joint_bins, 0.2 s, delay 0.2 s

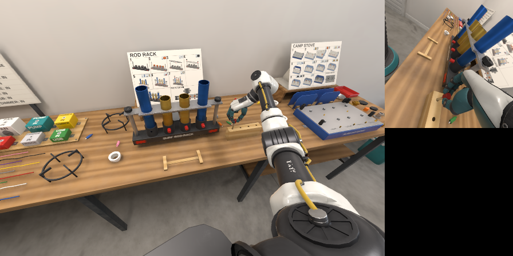R joints 50 47 53 69 -103 -77, 493 -528 141, 0 -1 -100, 50 87 -1, 9, tips 15 33 124, 24 55 125, 6 59 125, -9 40 61, -20 39 55. Torso joints 344. Base. Head -28 42. Camera 84 -45 649, 63 -35 -70, -47 -88 1

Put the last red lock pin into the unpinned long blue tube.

105 150 163 162 129 150 0 128 129 128 128 128 128 128 127 128 128 128 127 128 128 127 128 128 128 128 128 128
